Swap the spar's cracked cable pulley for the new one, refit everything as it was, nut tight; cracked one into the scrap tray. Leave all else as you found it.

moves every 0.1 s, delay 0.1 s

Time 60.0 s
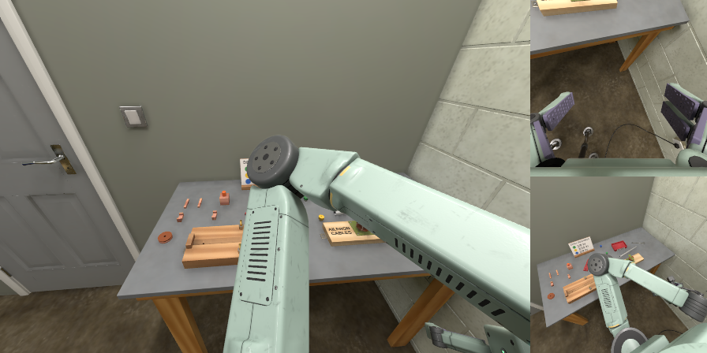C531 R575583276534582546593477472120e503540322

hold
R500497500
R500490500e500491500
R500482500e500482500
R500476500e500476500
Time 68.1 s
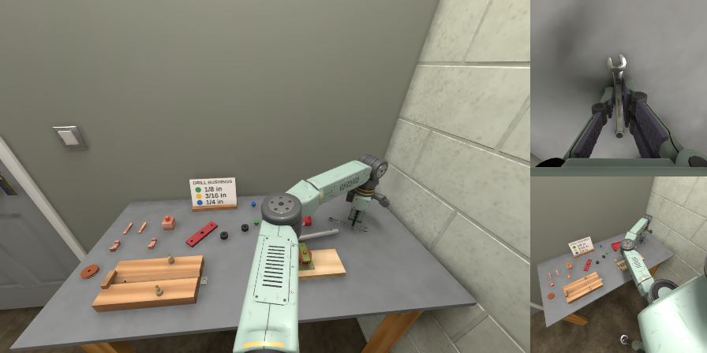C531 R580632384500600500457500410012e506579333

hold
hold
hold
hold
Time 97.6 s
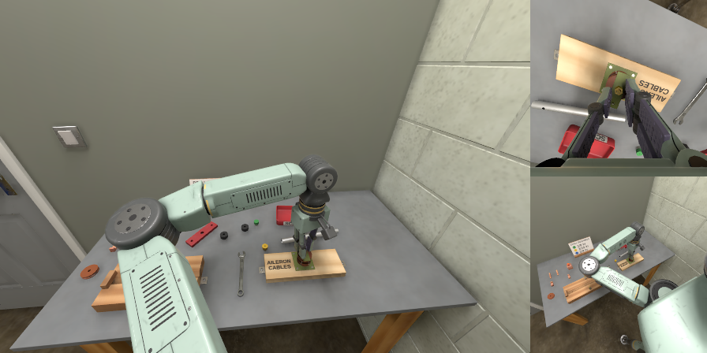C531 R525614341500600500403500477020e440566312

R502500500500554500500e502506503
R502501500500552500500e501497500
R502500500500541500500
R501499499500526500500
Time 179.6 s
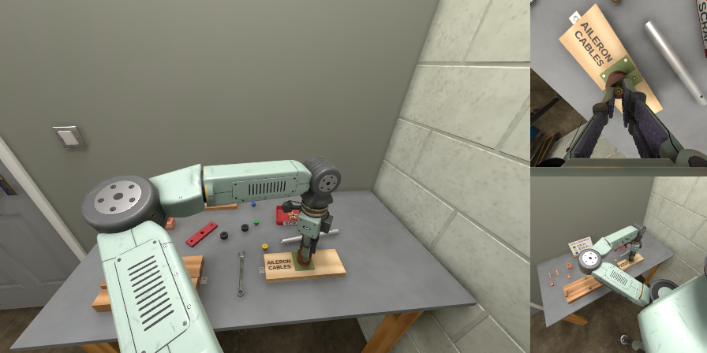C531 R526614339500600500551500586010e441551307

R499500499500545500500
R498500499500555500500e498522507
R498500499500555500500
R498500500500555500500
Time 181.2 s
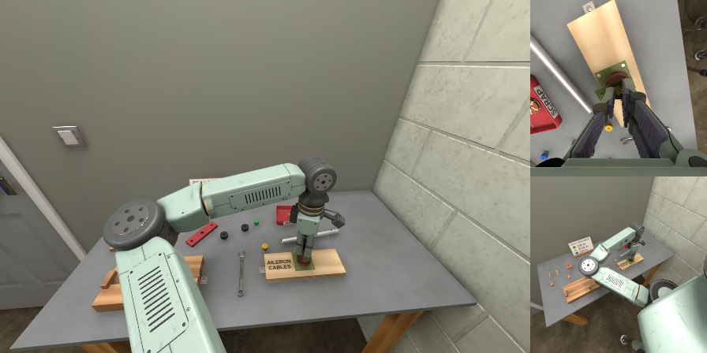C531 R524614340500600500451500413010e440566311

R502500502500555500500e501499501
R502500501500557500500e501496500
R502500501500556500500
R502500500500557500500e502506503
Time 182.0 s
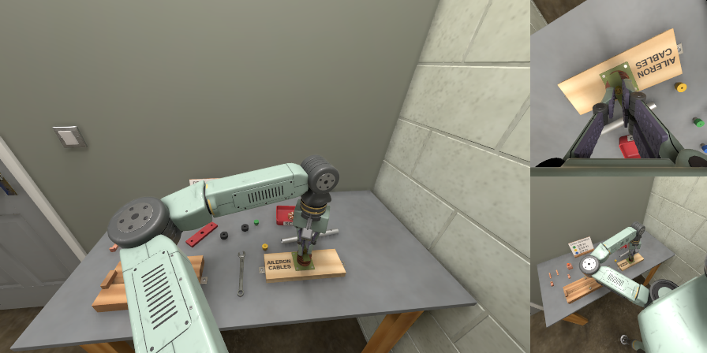C531 R526614341500600500415500553010e441568313

R502500498500552500500
R501500499500534500500
hold
hold
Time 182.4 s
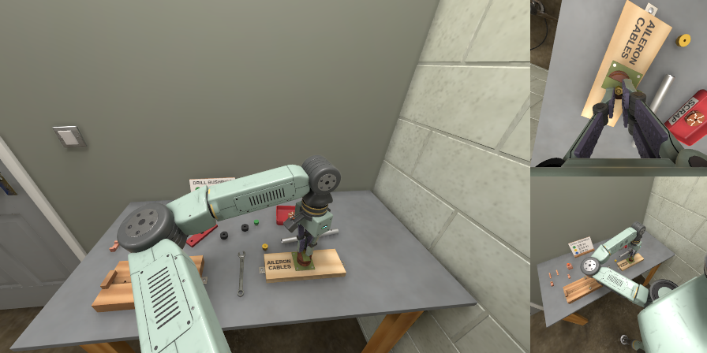C531 R526614340500600500451500587010e442572314

hold
R500500500500500500510
hold
hold
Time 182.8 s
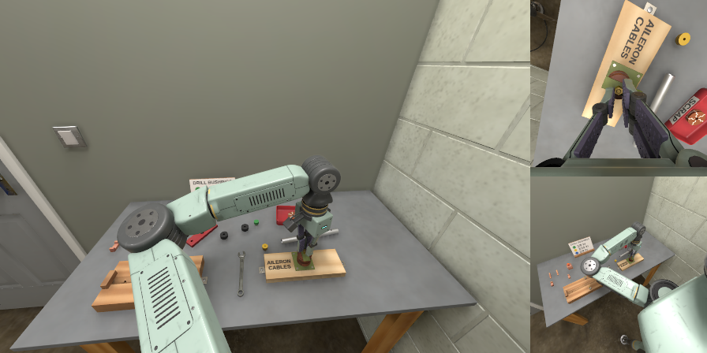C531 R526614340500600500451500587016e442572314

hold
R500500500499488500500
R499500501500467500500
R498500502500452500500
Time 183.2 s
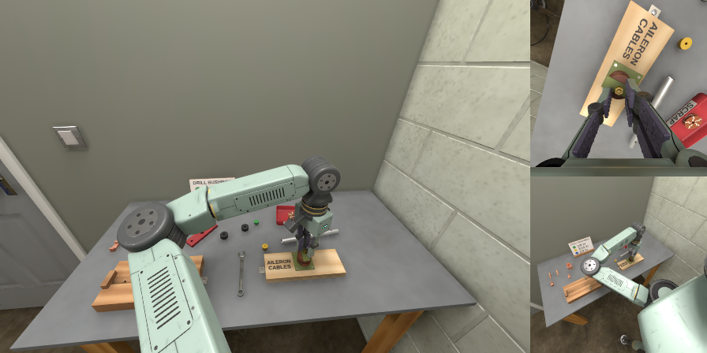C531 R526614341500600500434500575020e442571314

R498500501500447500500
R498500501500446500500
R498500500500445500500
R498500500500446500500e497482493
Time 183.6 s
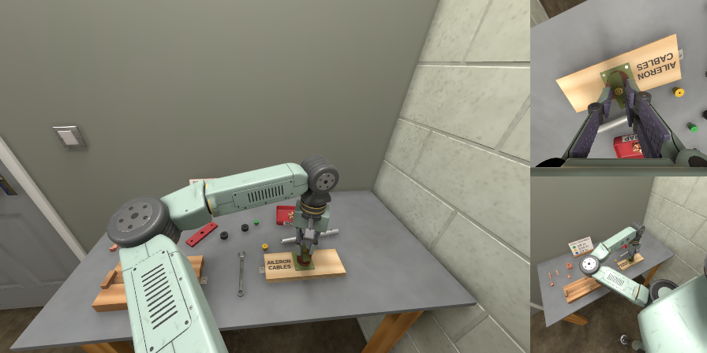C531 R525614341500600500400500508020e441565312

R498499500500445500500
R498499500500446500500
R498500499500446500500
R498500498500445500500
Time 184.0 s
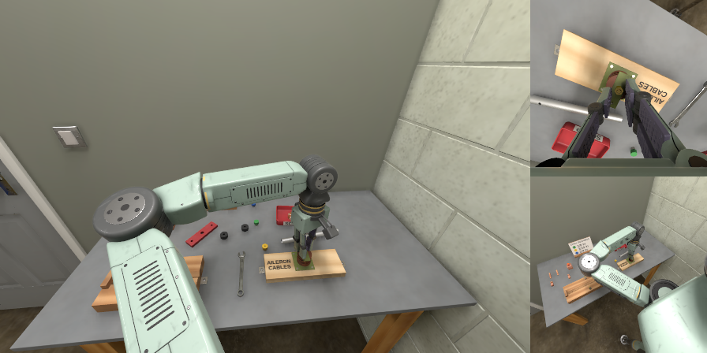C531 R524614341500600500425500434020e440557309

R498500498500446500500
R499500498500446500500e499493496
R500500498501445500500e498498498
R500500498500446500500e499500499
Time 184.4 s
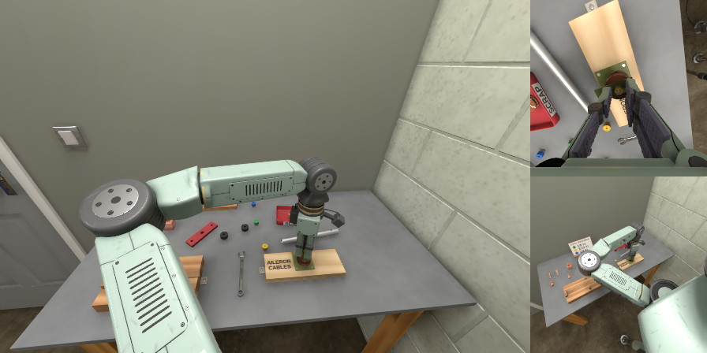C531 R524614340500600500492500400020e440553307

R500499498500446500500e499501500
R500500498500446500500e500498499
R501500498500445500500e500502501
R502500498500445500500e501499500
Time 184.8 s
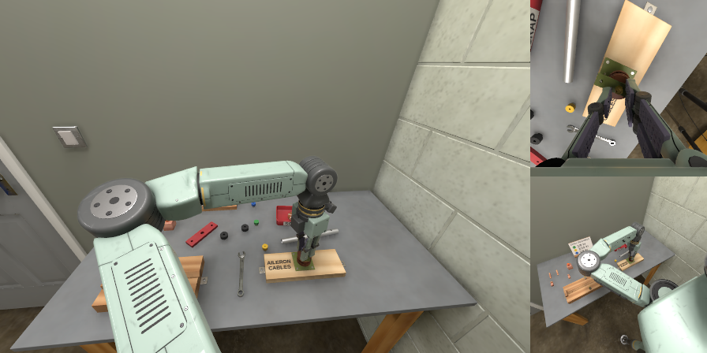C531 R524614339500600500565500424020e440553307

R502500499500446500500e501503502
R502500499500445500500e501500501
R502500499500445500500e501500501
R502500500500446500500e502501502
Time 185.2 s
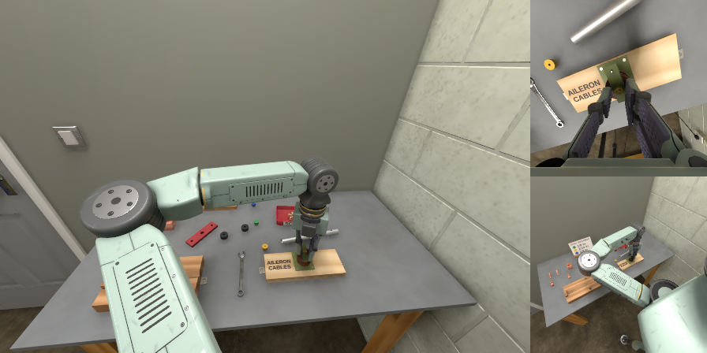C531 R525614339500600500600500493020e440553307

R502500500500446500500e502497500
R502500501500445500500e502502502
R502500501500446500500e502499501
R502500501500453500500e502498501
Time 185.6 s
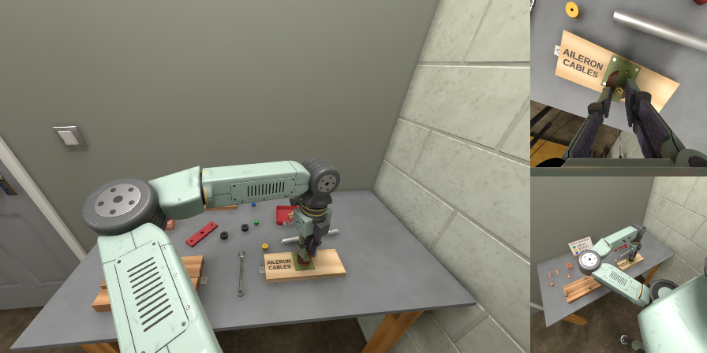C531 R526614339500600500576500565020e441553307

R501500501500467500500e502504503
R500500500500481500500e501509504
R500500500500492500500
hold
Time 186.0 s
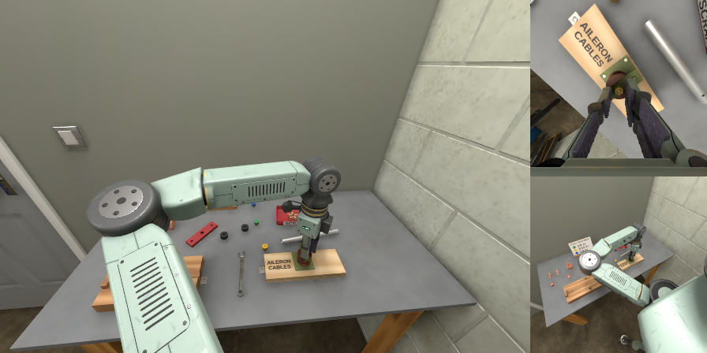C531 R526614339500600500551500586020e441555308

hold
R500500501500500500480
hold
R500500500
hold
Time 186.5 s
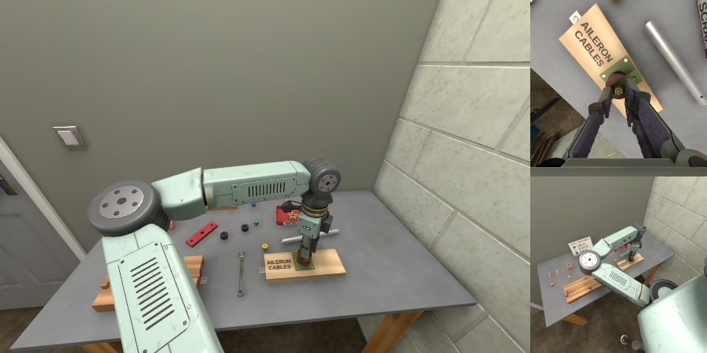C531 R526614339500600500550500586013e441555308

hold
hold
hold
hold
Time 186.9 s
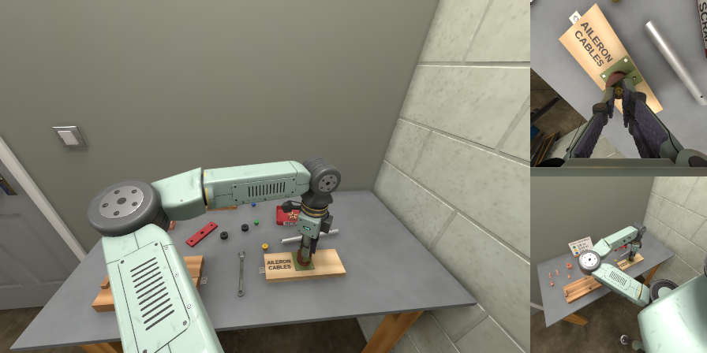C531 R526614339500600500550500586010e441555308

hold
hold
R499500499500521500500
R499500499500542500500
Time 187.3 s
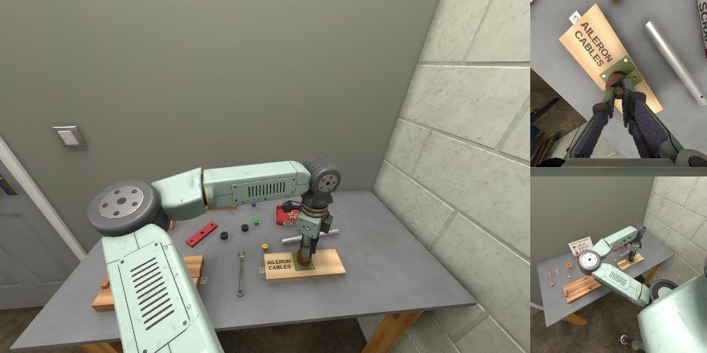C531 R526614339500600500552500585010e441556308

R498500499500552500500
R498500499500551500500e498520505
R498500499500552500500
R498500500500551500500
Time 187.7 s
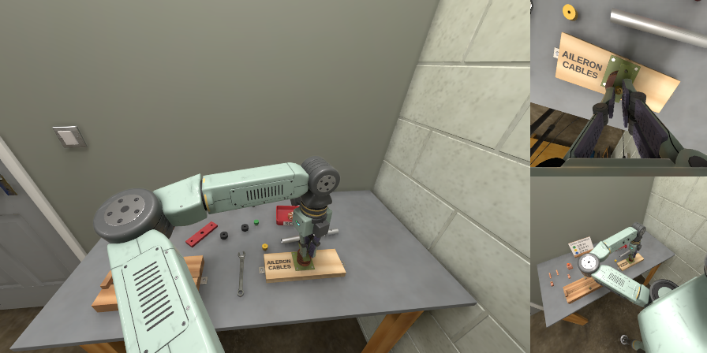C531 R525614339500600500596500528010e440563310

R498500500500552500500
R498500500500551500500e500505501
R498500501500552500500e499499499
R498500501500551500500
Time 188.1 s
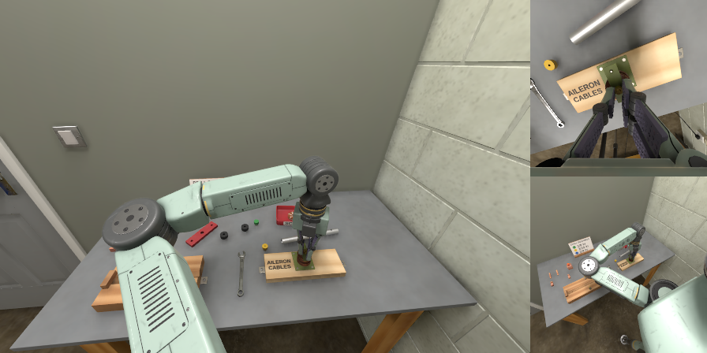C531 R524614339500600500590500456010e440566311

R498500502500553500500e500505501
R499500502500553500500e498496498
R499500502500551500500
R500500502500551500500
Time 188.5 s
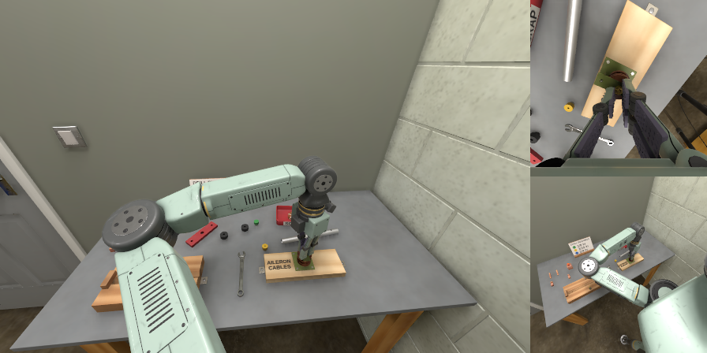C531 R524614339500600500535500406010e439567311

R500500502500553500500e500499500
R500500502500553500500e500495499
R501500502500552500500
R501500502500551500500e501500501
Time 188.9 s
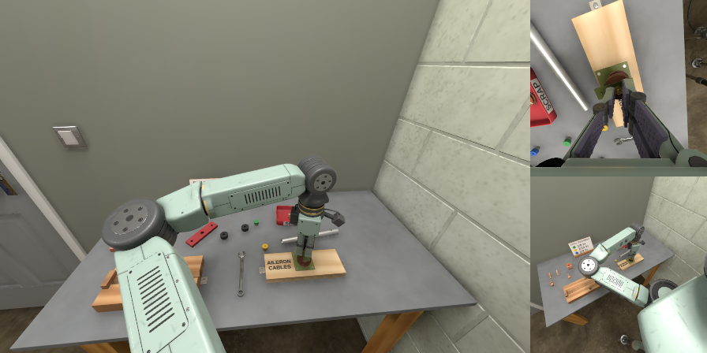C531 R524614340500600500461500408010e440568311

R502500501500552500500e501495500
R502500501500552500500
R502500501500552500500e501504502
R502500500500552500500e502495500
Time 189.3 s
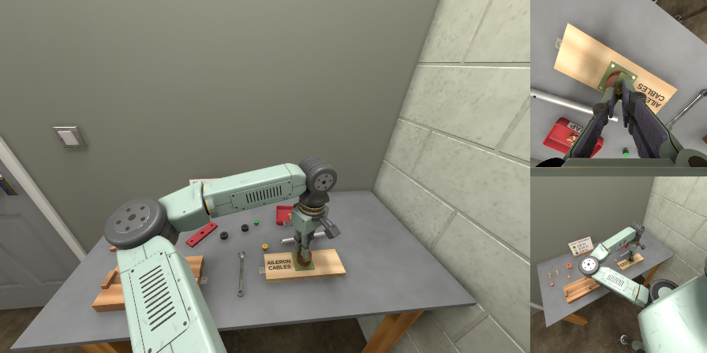C531 R525614341500600500409500458010e440568312

R502500500500552500500
R502500500500552500500
R502500499500552500500e501496500
R502500499500553500500e501493499
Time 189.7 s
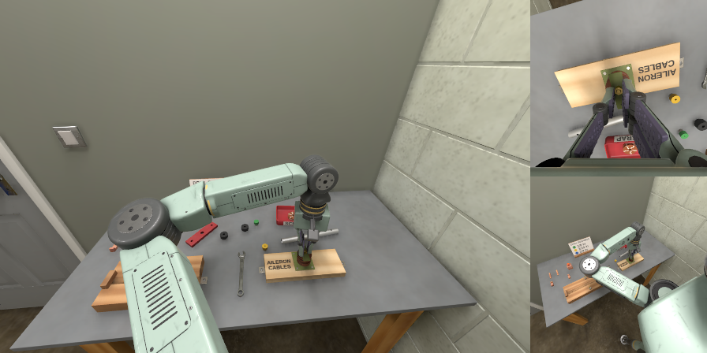C531 R525614341500600500405500532010e441567312

R502500498500552500500
R501500498500548500500
R501500499500530500500
R500500500500512500500
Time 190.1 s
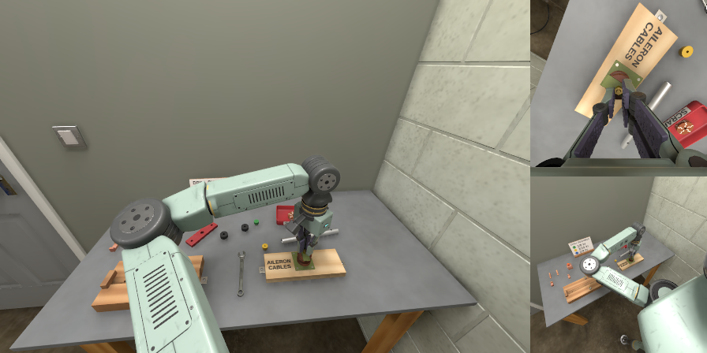C531 R526614340500600500449500586010e442569313

R500500500
hold
R500500500500500500510
hold
